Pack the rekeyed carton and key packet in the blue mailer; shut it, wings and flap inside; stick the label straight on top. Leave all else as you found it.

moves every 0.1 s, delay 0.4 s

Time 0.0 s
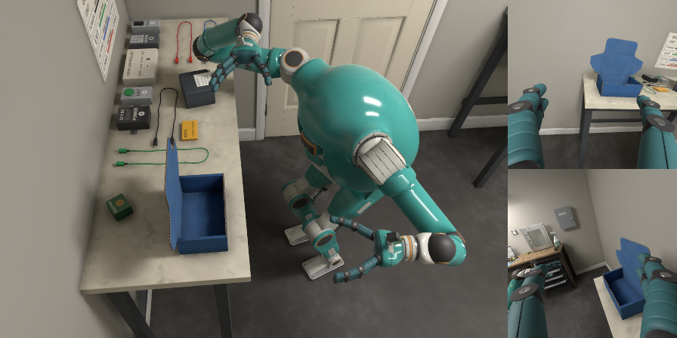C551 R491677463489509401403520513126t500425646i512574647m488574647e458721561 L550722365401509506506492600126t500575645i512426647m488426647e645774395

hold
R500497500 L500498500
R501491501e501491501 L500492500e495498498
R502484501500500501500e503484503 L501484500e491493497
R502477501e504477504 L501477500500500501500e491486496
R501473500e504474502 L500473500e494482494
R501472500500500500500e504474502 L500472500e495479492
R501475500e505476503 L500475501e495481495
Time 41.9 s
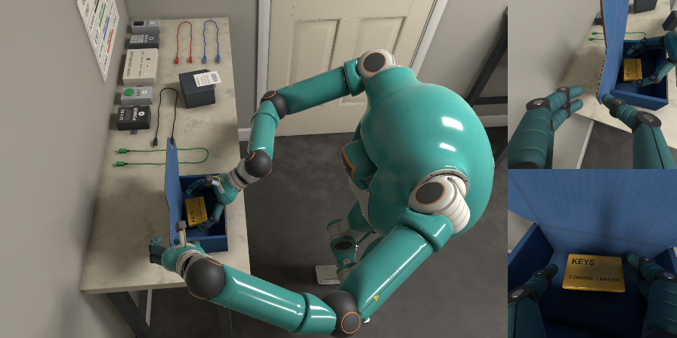C551 R460747410427566483471492595101t500440646i512558647m488559647e516724491 L450715363454562563588528538026t500522645i512479647m488479647e544713322

R499483526502485502500t500505500i500489500m500488500
R495487530502482502500t500504500i500489500m500488500
R494488531502481502500t500505500i500489500m500488500
R493489532503481502500t500508500i500488500m500488500
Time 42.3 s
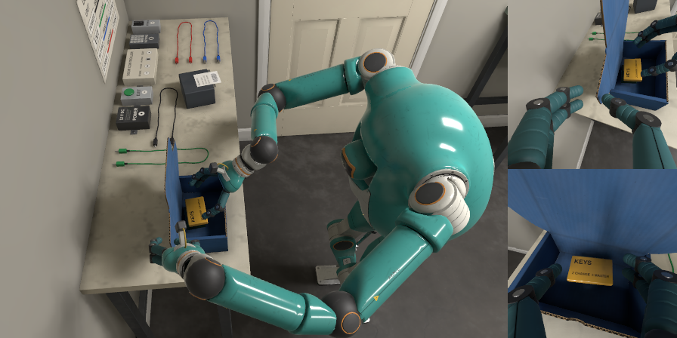C551 R464735414428565478464491593082t500449646i512549647m488549647e514719499 L450715363454562563588528538026t500522645i512479647m488479647e544713322

R493489531503481503500t500509500i500488500m500488500
R493489531502481503500t500511500i500487500m500488500e515484543
R493489531502481502500t500512500i500494500m500495500
R492488532502481502500t500512500i500494500m500495500
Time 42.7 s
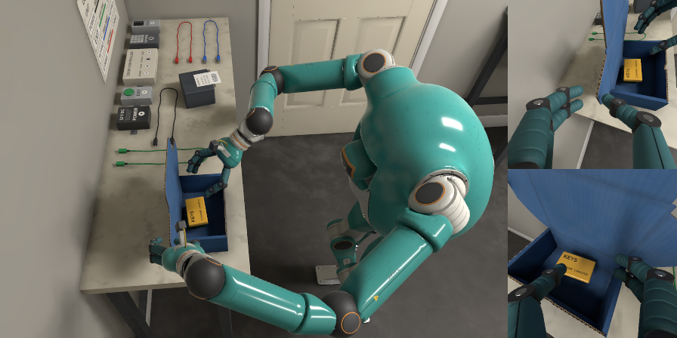C551 R462729426433564462441486580064t500455646i512537647m488535647e518715519 L450715363454562563588528538026t500522645i512479647m488479647e544713322

R492489531502481503500t500509500i500498500m500499500
R492489531503481503500t500505498i500492498m500493499
R491489530503481502500t500504500i500498500m500498500
R487489526502482502500t500506498i500495499m500496499
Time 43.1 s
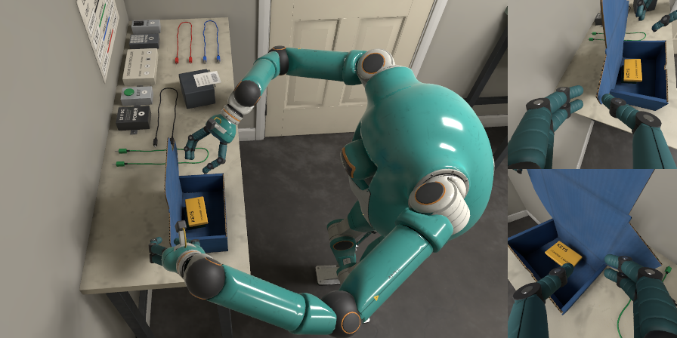C551 R459724439443563447422481560040t500468646i512525647m488524647e524709536 L450715363454562563588528538026t500522645i512479647m488479647e544713322

R483491519502485502500t500513496i500492497m500492497
R478493509501489502500t500501500i500499500m500499500
R474496500501493502500t500498502i500504501m500503501
R476499495i500506502
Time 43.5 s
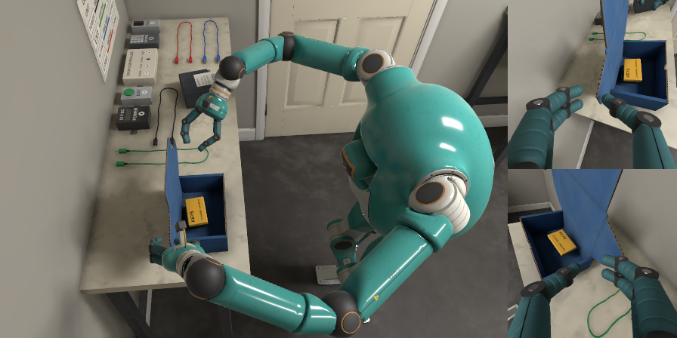C551 R456719452457563435410475536027t500475645i512520646m488520646e528704543 L450715363454562563588528538026t500522645i512479647m488479647e544713322

R482499494t500498501
R491500496500500500500
R497500499
hold
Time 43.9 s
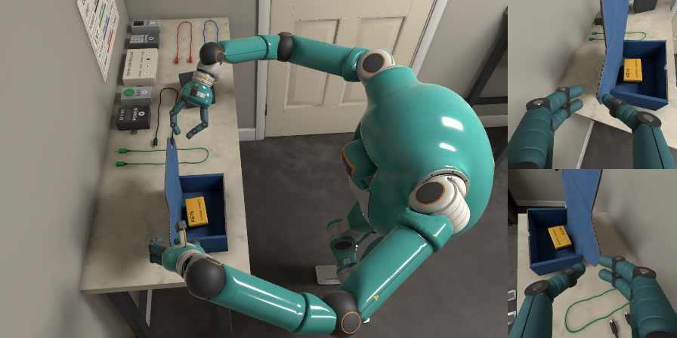C551 R446716455465562430406472522023t500479645i512519646m488519646e523704536 L450715363454562563588528538026t500522645i512479647m488479647e544713322

hold
hold
R501505495 L500505505
R501510489500500501500t500504500i500496500m500496500 L500510510500500501500t500496500i500505499m500505499
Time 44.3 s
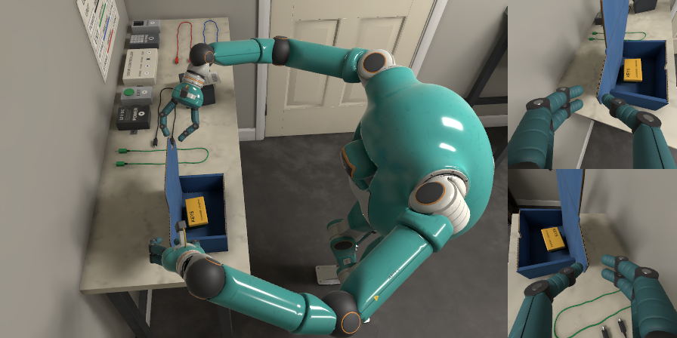C551 R443716454465562430406473522026t500478646i512521647m488521646e522704534 L450715363454562563588528538026t500522645i512479647m488479647e544713322

R502514484500500502500t500505500i500495500m500495500 L500515515500500502500t500495500i500506499m500506499
R502515482t500505500i500495500 L499516516i500506500m500506500
R502513485t500505500i500495500m500495500 L500514514t500495500i500505500m500505500
R501510489t500505500i500495500m500495500 L499510511t500495500i500504500m500504500
R500506495t500505500i500495500m500495500 L499506506i500505500m500505500
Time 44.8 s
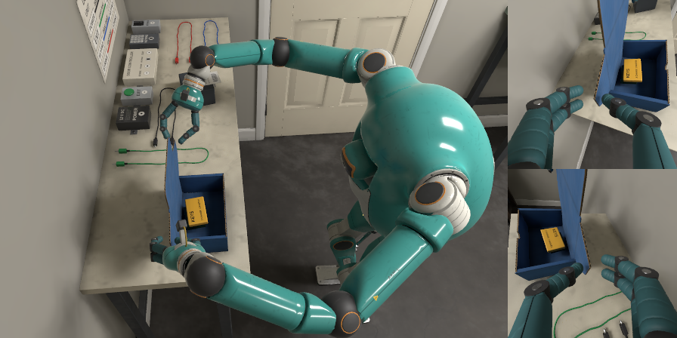C551 R443719451465562430407472522023t500480646i512519647m488519647e521706532 L450718366453562563588528538023t500521645i512481647m488481647e544716323

R500503498t500505500i500494500m500495500 L500503502500499500500t500495500i500505500m500505500
R502500499500503499500t500505500i500494500m500495500 L502500501500497498500t500495500i500505500m500505500
R504499499500507497500t500505500i500494500m500495500 L504499501501493496500i500505500m500505500
R506499499500511494500t500499500i500494500m500495500 L506499502502489494500t500495500i500505500m500505500
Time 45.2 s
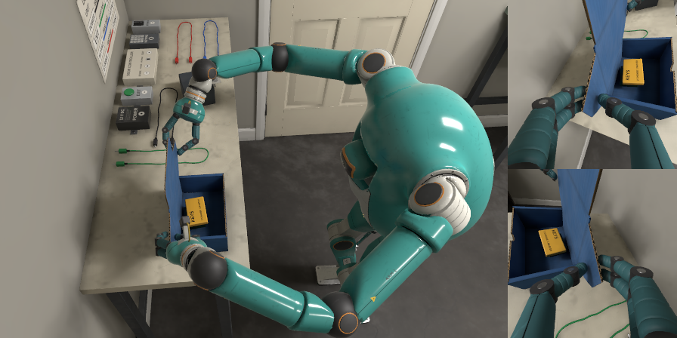C551 R444724445464562430407471522012t500485646i512514647m488514647e521708530 L450723371453562563588529538012t500515645i512486647m488486647e545719324

R508499498499515492500t500503499i500497499m500497499 L508500503502485493500t500498499i500502499m500502499
R509500497498517491500t500508496i500495497m500494497 L509499504503483492500t500494497i500504498m500506497
R510500496498517492500t500514494i500493496m500491495e500493504 L509499505504483492500t500490494i500507496m500510494
R510499495497517493500t500513494i500493496m500489495 L508499507504483493500t500488494i500508496m500513494
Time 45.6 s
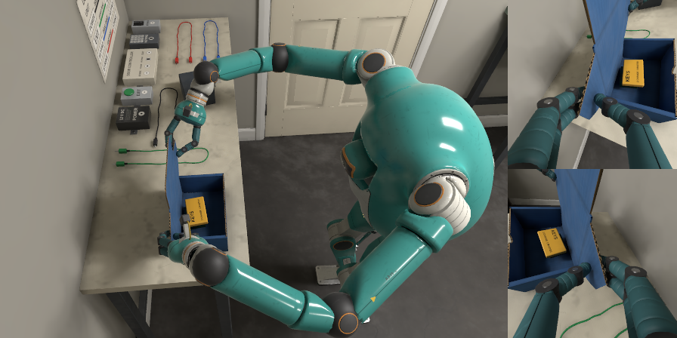C551 R445724445461563433408474528002t500490646i512508647m488509647e521707531 L451724372450563560586525544002t500510646i512491647m488491647e546720323

R510499494496518493500i500492496m500487494 L508499508505483494500
R509499493495518493500m500486494 L508498509506482494500m500514494
R509499491494517493500i500491496 L507499510507482495500t500490496
R508499490494517494500 L506499511507483495500t500491496
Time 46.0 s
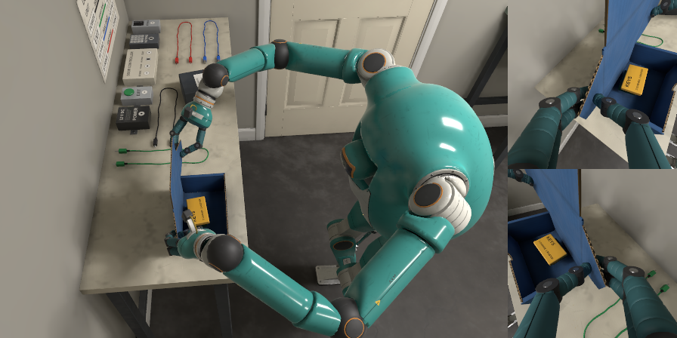C551 R448725444454567442415486551000t500492645i512506646m488510647e521705533 L454724373445567550575513565000t500508644i512494646m488490647e548721321

R508499489494517495500 L505499512508483496500
R507500489493517496500 L504499512508483497500m500511496
R506500489492517496500 L504499512508483497500
R506500489492517497500m500490496 L504499512508483499500
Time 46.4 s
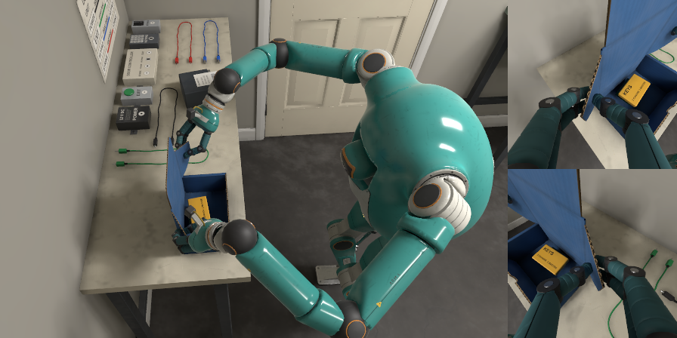C551 R452724442447568450430498572000t500493645i512507646m488509646e521706531 L457724376438568540555502583000t500507644i512493646m488491646e549723321

R506501489492517499500e496508487 L504500512508483501500
R507502489492515503500e499511489 L505502511508485504500
R508504491492513507500 L506503510507488508500
R510507493493508512500e508528497 L508506508504493513500e517522500
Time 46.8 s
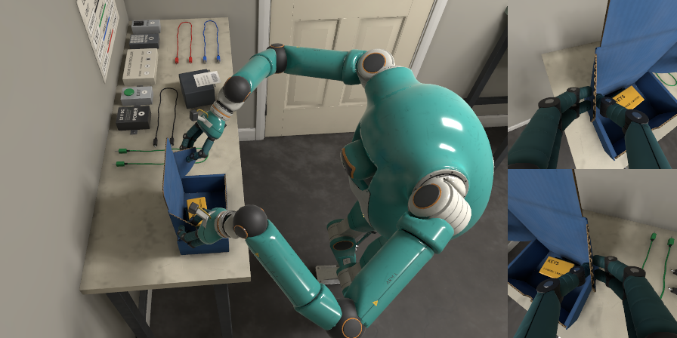C551 R454724438439567458451510587000t500492645i512507646m488508646e519709526 L459724380433567530532490594000t500508645i512493646m488493646e548727325

R512511496496503516500e514539501 L511509505501497517500t500488495m500508497e525526495
R513512498497500518500e521548501 L512511503500499519500e531529495
R512513499498499519500e527554499 L511512503499500519500
R510515499498499520500e533555497 L510513503499501520500
